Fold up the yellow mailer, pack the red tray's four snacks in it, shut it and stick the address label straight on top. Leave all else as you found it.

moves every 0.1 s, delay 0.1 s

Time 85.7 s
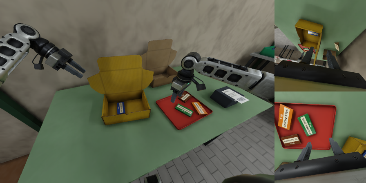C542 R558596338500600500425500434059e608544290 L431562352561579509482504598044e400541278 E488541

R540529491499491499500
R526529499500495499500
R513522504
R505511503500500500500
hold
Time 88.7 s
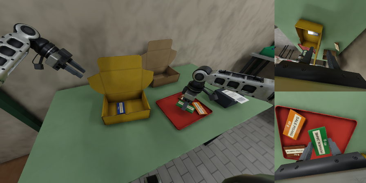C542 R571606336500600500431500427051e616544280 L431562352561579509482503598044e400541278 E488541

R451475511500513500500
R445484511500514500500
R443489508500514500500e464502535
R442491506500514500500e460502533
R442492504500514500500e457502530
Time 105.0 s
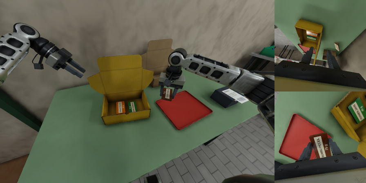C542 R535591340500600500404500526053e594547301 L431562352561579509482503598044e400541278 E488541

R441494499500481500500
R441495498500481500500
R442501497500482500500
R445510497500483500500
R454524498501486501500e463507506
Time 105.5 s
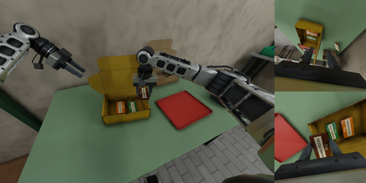C542 R503592340501600499400501491053e568549312 L431562352561579509482503598044e400541278 E488541

R468540499501491501500e476514500
R482546500500496501500e485519497
R492541501
R498530501
R500521500
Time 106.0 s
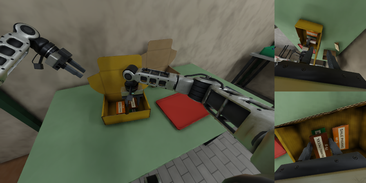C542 R493611339500600499401500483053e559555312 L431562352561579509482504598044e400541278 E488541

R500513500
hold
hold
hold
hold
R500500500500500500512
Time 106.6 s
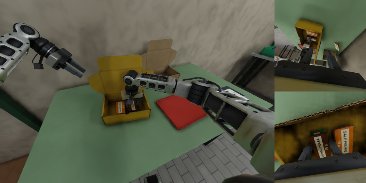C542 R493616339500600500401500483053e559558311 L431562352561579509482503598044e400541278 E488541

hold
hold
hold
R500497500
R500478500
R501458501501499500500
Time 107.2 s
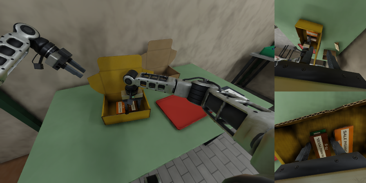C542 R493614339500600499401500483065e559557311 L431562352561579509482504598044e400541278 E488541

R505446503501496501500
R512444504502491503500e516472505
R524454508504483507500
R534467512506476510500
R539477514506473512500
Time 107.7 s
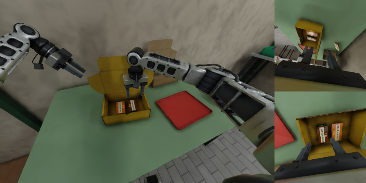C542 R499589342494600504405496468065e568547313 L431562352561579509482504598044e400541278 E488541

R539482514506472512500
R539484514507472511500
R539484514507472511500
R538484514507472511500
R535484515507472512500
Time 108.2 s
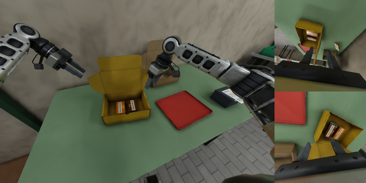C542 R520578349469595507436485424065e592546303 L431562352561579509482504598044e400541278 E488541

R527483518507472512500
R518483521507472511500
R504482525508471511500
R492481527508472511500
R486483526507476510500
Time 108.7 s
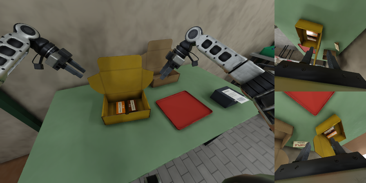C542 R533568360447585496488488401065e594545302 L431562352561579509482503598044e400541278 E488541

R486487522505481508500
R491493513503489504500
hold
R500500500
hold
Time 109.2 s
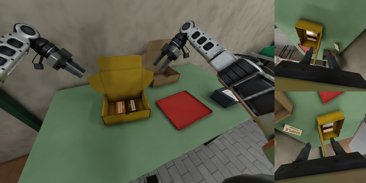C542 R527563369440579486518496402065e580540310 L431562352561579509482503598044e400541278 E488541

R498503500500500500465 L502502500500500500486
R490514497501500500500 L510513500501500500500
R482524494503500500500 L518525500502500500500
R481526494e505514496 L520527501502500500500
R484521496 L516521502
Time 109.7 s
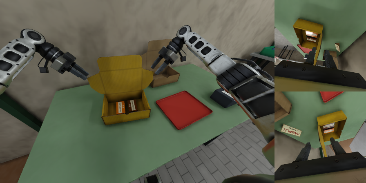C542 R523568368440579488517498402065e581544309 L435568352561579510482502598030e399545277 E488541

R491512498 L509512501
L503504500
hold
hold
hold
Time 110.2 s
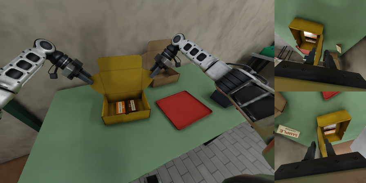C542 R519574366440579488517499402030e581547309 L440574352561579510482501598030e400549277 E488541

hold
R500500500500499501470 L500499500500500500470
hold
R499500500500500500500 L500500500
hold
R499500499500503500500 L500500499500497500500
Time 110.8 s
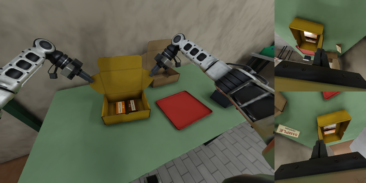C542 R519574367440579488518499402002e581547309 L440574352561579510482501598002e400549277 E488541

R500500497500507500500 L501500498500493500500
R500500494500514499500 L502500495500485500500
R500500491500523499500 L503500492500477500500e477509476
R499500488500529499500 L505500490500471500500
R497500487499532499500 L507500489499468500500
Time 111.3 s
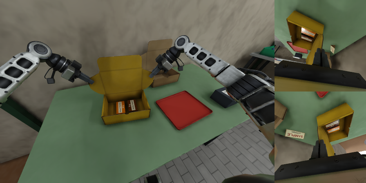C542 R519574364439579506490500401002e589550304 L441574349555579527455501589002e393552270 E488541

R496500488499534499500 L509500490499466500500
R494500488499534499500 L510500491499466501500
R493500489499534499500 L511500492499466501500
R492501490499534498500 L512501494499466500500
R491502490500534499500 L513501494500467500500
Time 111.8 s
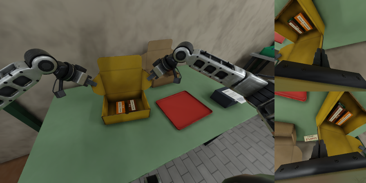C542 R516574357455579542432500427002e600550297 L446574344527579555410500544002e387554262 E488541

R490503489502534500500 L513503494502467501500
R491504488505532502500e477505514 L514504493506468501500
R492506487509529503500 L513506491510471500500
R495509486514524505500 L511509489514477500500
R498513484519516506500 L508513485520484501500
